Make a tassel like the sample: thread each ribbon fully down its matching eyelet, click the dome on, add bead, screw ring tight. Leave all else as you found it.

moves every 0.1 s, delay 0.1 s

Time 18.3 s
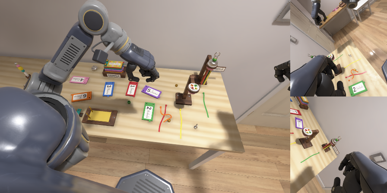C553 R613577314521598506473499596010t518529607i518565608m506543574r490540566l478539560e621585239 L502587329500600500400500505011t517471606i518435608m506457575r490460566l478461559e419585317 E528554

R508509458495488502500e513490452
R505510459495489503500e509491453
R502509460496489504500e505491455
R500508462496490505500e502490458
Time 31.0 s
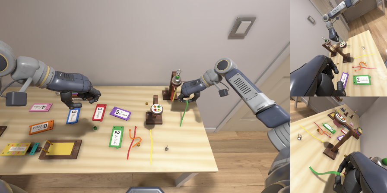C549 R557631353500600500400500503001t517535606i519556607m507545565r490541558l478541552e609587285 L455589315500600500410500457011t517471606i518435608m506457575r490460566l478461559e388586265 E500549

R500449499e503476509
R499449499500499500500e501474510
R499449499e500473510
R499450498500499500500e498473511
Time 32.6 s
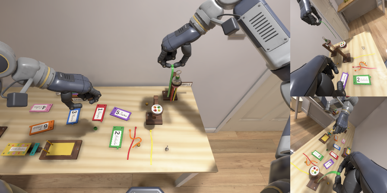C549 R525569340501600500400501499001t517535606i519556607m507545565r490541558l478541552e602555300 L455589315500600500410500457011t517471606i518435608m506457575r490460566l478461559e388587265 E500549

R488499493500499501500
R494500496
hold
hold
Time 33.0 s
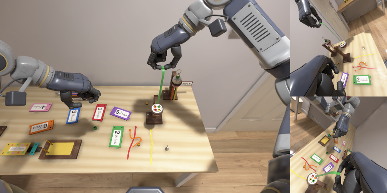C549 R518569337500600500400500499001t517535606i519556607m507545565r490541558l478541552e599554302 L455588315500600500410500457011t517471606i518435608m506457575r490460566l478461559e388586265 E500549

R501499499
hold
hold
hold
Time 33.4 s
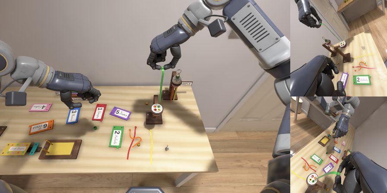C549 R518569337500600500400500499001t517535606i519556607m507545565r490541558l478541552e599554302 L455588315500600500410500457011t517471606i518435608m506457575r490460566l478461559e388586265 E500549

hold
hold
hold
hold
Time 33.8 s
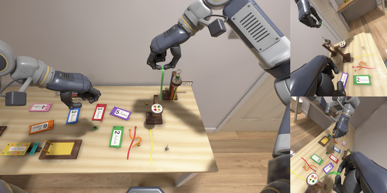C549 R518569337500600500400500499001t517535606i519556607m507545565r490541558l478541552e599554302 L455588315500600500410500457011t517471606i518435608m506457575r490460566l478461559e388586265 E500549

hold
hold
hold
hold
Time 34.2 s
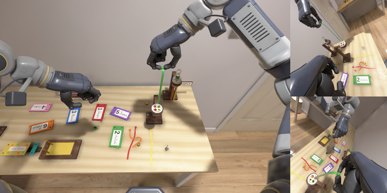C549 R518569337500600500400500499001t517535606i519556607m507545565r490541558l478541552e599554302 L455588315500600500410500457011t517471606i518435608m506457575r490460566l478461559e388586265 E500549

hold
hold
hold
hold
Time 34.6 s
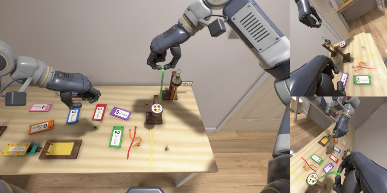C549 R518569337500600500400500499001t517535606i519556607m507545565r490541558l478541552e599554302 L455588315500600500410500457011t517471606i518435608m506457575r490460566l478461559e388586265 E500549

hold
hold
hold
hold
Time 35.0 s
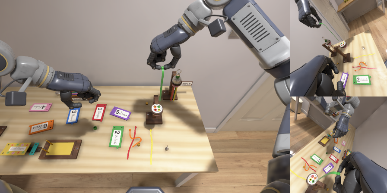C549 R518569337500600500400500499001t517535606i519556607m507545565r490541558l478541552e599554302 L455588315500600500410500457011t517471606i518435608m506457575r490460566l478461559e388586265 E500549

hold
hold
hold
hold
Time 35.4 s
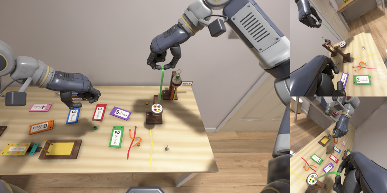C549 R518569337500600500400500499001t517535606i519556607m507545565r490541558l478541552e599554302 L455588315500600500410500457011t517471606i518435608m506457575r490460566l478461559e388586265 E500549

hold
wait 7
R501501499
hold
R500502498
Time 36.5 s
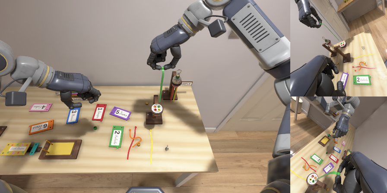C549 R518569337500600500400500499001t517535606i519556607m507545565r490541558l478541552e599554302 L455588315500600500410500457011t517471606i518435608m506457575r490460566l478461559e388586265 E500549

R500503498
R501504499
R501505499
R500506499
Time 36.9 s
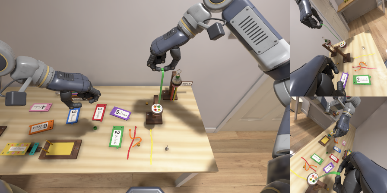C549 R518571337500600500400500499001t517535606i519556607m507545565r490541558l478541552e600555302 L455588315500600500410500457011t517471606i518435608m506457575r490460566l478461559e388586265 E500549

R500506499
R501506498
R501508498
R501510499
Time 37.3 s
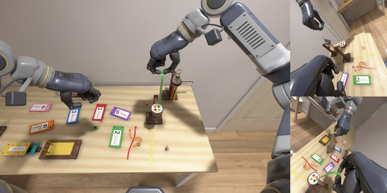C549 R518574337500600500400500499001t517535606i519556607m507545565r490541558l478541552e600557301 L455588315500600500410500457011t517471606i518435608m506457575r490460566l478461559e388586265 E500549

R501510499e503503498
R500511499
R500512498502500500500
R500513498505500500500
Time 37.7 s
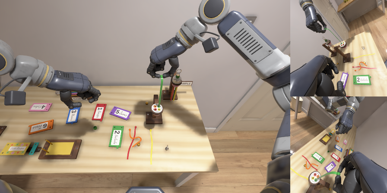C549 R518579337500600501400500499001t517535606i519556607m507545565r490541558l478541552e601559300 L455588315500600500410500457011t517471606i518435608m506457575r490460566l478461559e388586265 E500549

R501517497510500500500
R501520496515501500500
R501523495518500500500
R501525494519500500500e516518482
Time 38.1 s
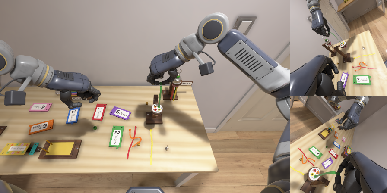C549 R518587337500598518400500499001t517535606i519556607m507545565r490541558l478541552e605565297 L455588315500600500410500457011t517471606i518435608m506457575r490460566l478461559e388586265 E500549

R501526494520500500500e516519480
R501527494520500501500e513521479
R501527494519500501500e511525478
R501526494519500500500
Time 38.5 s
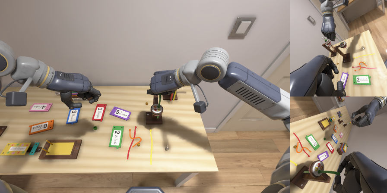C549 R518599336500588547400500499001t517535606i519556607m507545565r490541558l478541552e612574288 L455589315500600500410500457011t517471606i518435608m506457575r490460566l478461559e388586265 E500549

R501524494519500500500
R501521494518500500500
R500517495515500500500
R500513497512500500500
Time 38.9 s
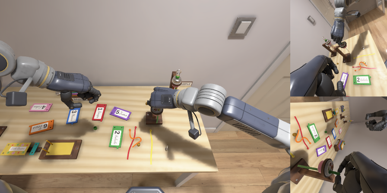C549 R518609335499572569400500499000t517535606i519556607m507545565r490541558l478541552e615587277 L455589315500600500410500457011t517471606i518435608m506457575r490460566l478461559e388586265 E500549

R501508498508500500500
R501505498505500500500
hold
hold
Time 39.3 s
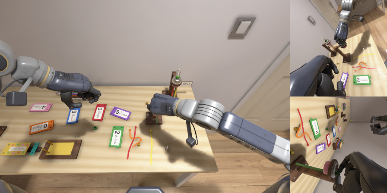C549 R518612334499564577400500499000t517535606i519556607m507545565r490541558l478541552e615595270 L455589315500600500410500457011t517471606i518435608m506457575r490460566l478461559e388586265 E500549

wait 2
R500500499
hold
Rt502503499i501496499r500501500
hold
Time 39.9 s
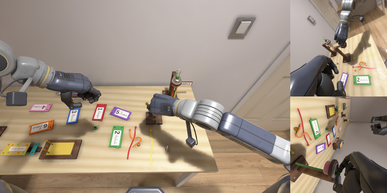C549 R518612334499564577400500499000t517535606i519556607m507545565r490541558l478541552e615595270 L455589315500600500410500457011t517471606i518435608m506457575r490460566l478461559e388586265 E500549

hold
Rt501502499i500498499
Rt500501500i500500499
Rt500499500i500501500
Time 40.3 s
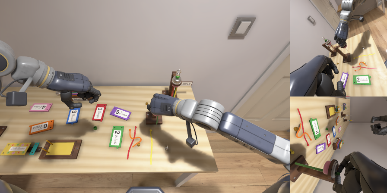C549 R518612334499564577400500499001t518535606i519556608m507545565r490542558l478541552e615595270 L455589315500600500410500457011t517471606i518435608m506457575r490460566l478461559e388586266 E500549

Rt500497500i500503500
Rt500496500i500503500
hold
Rt500499500i499503500m500499504r500500502l500499502
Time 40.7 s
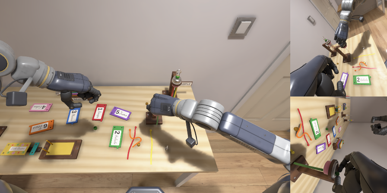C549 R518613334499564577400500499005t518532606i519559608m507545565r490542558l478541552e615595270 L455589315500600500410500457011t517471606i518435608m506457575r490460566l478461559e388586265 E500549

Rt500501500m500500506r500500504l500499504
Rt500501500m500499507r500500504l500499503
Rm500500505r500500503
Rr500500502l501500502
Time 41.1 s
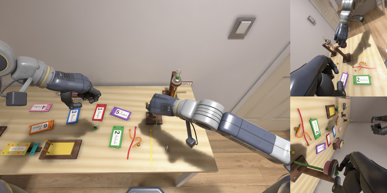C549 R518613334499564577400500499006t518532606i518562608m507544570r490542561l478540555e615595270 L455589315500600500410500457011t517471606i518435608m506457575r490460566l478461559e388586265 E500549

Rm500500502r500500502
Rr500500502
Rl500500502
Rr500499501
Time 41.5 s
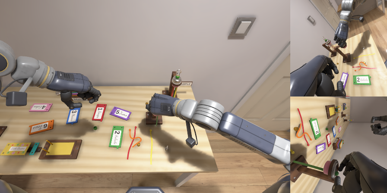C549 R518613334499564577400500499006t518532606i518562608m507543574r490542564l479540557e615595270 L455589315500600500410500457011t517471606i518435608m506457575r490460566l478461559e388586265 E500549

Rr500499501
hold
Rr500499501l501499501
hold
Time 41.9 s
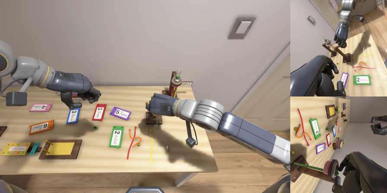C549 R518613334499564577400500499006t518532606i518562608m507543574r490541565l478540559e615595270 L455589315500600500410500457011t517471606i518435608m506457575r490460566l478461559e388586265 E500549

hold
hold
R501490495 L505509501500503500500
R502479491 L510520503500506500500
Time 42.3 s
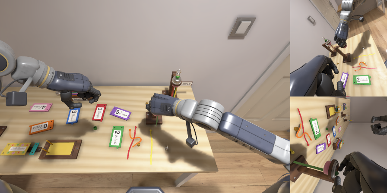C549 R518612334499564577400500499006t518532606i518562608m507543574r490540566l479539560e615595270 L455589315500600500409500458011t517471606i518435608m506457575r490460566l478461559e388586265 E500549

R509475489496502500500 L516531506500510500500
R519476488492504501500 L520541509500513500500
R536480487486507502500 L523547510500515500500e516521506
R550483487480510502500 L524548510501516500500e516518507
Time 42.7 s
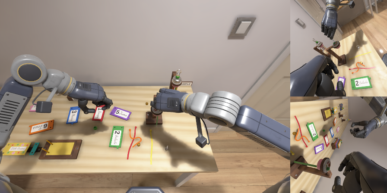C549 R525602329502571571400499503006t518532606i518562608m507543574r490540566l479539560e619588271 L463605318501600499404500474011t517471606i518435608m506457575r490460566l478461559e393594267 E500549

R556484487477512502500 L524548509501516500500e517517508
R557484487476512503500 L524548509501515500500e518515510
R557485487476512505500 L523548510501515500500
R558485488476512506500 L523548511501515500500
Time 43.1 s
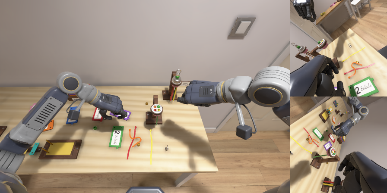C549 R549596323508591541402499521006t518532606i518562608m507543574r490540566l479539560e628577257 L473627323500600499400500498011t517471606i518435608m506457575r490460566l478461559e400602271 E500549

R558485488477512507500 L523547510501515500500
R555486489478511507500e505488480 L521544509501514500500
R544489491483509505500 L516534507500511500500
R531493493488506503500 L510523504500507500500
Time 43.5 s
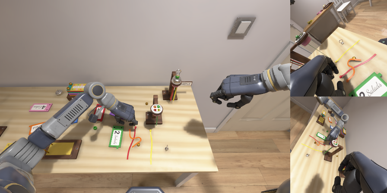C549 R573590316502600508408499538006t518532606i518562608m507543574r490540566l479539560e630573245 L483648328500600499402500520011t517471606i518435608m506457575r490460566l478461559e409607277 E500549

R515496496493503502500 L505511502501503500500
R504498498 L501503500501501500500
hold
hold
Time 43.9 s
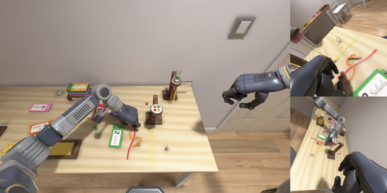C549 R579588315499600500409499542006t518532606i518562608m507543574r490540566l479539560e631571243 L485652329499600500403499525011t517471606i518435608m506457575r490460566l478461559e413607280 E500549

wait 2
R499500500 L498499499
hold
R499500499
L499499499
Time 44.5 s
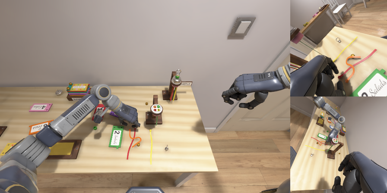C549 R579589315500600500409500542006t518532606i518562608m507543574r490540566l479539560e631571243 L485652329500600500403500525011t517471606i518435608m506457575r490460566l478461559e413607280 E500549

R499500499
hold
L499505500
L499514500e501502499
L499520499e502504498
L499520499e503505497
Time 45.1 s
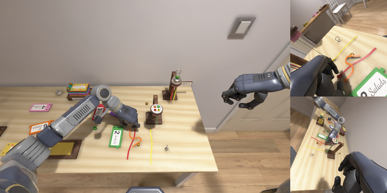C549 R579589315500600500409500542006t518532606i518562608m507543574r490540566l479539560e631571243 L485655329499600500403499525011t517471606i518435608m506457575r490460566l478461559e413608280 E500549

L499517499
L499515499
L500511499
L500505499
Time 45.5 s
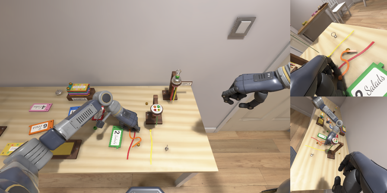C549 R579589315500600500409500542006t518532606i518562608m507543574r490540566l479539560e631571243 L484663329499600500403500524011t517471606i518435608m506457575r490460566l478461559e414610278 E500549

Lt500495500i500505500
hold
Li500505500
Li501505500
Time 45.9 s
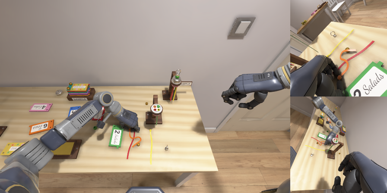C549 R579589315500600500409500542006t518532606i518562608m507543574r490540566l479539560e631571244 L484663330499600500403498524007t517469606i518438608m506457575r490460566l478461559e414610279 E500549

Lt500497500i501505500
Lt500496500i501506500
Lt500496500i500505500
R499499499 Lt500497500i500503500
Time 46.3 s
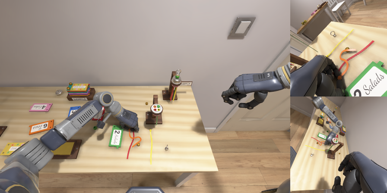C549 R579589315500600500409500542006t518532606i518562608m507543574r490540566l479539560e631571244 L485663330499600500403499524002t517467607i519444608m506457575r490460566l478461559e414610279 E500549

Lt501498498i501502498m500500499r500500499
Lt501495498i501504498m500500497r500500497l501500498
Lt501495498
Lm500500497r500500497l501499497
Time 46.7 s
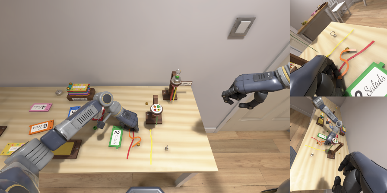C549 R579589315500600500409500542006t518532606i518562608m507543574r490540566l479539560e631571244 L485664330499600500403499524000t517466606i519445607m506456573r490460565l479461559e414610279 E500549

Lm500500497r500500497
Lm500500497r500500497l500500498
Lm500500497r500500497l500500498
hold
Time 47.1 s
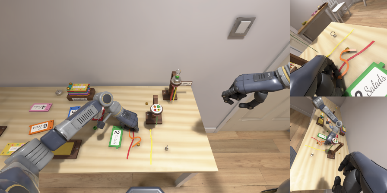C549 R579589315500600500409500542006t518532606i518562608m507543574r490540566l479539560e631571243 L485664329500600500403500524000t517466606i519446607m507456569r490460561l479460556e414610278 E500549

Lm500500497r500499498l500499498
hold
L499501499
L499498499m500499498r500499499l500499499
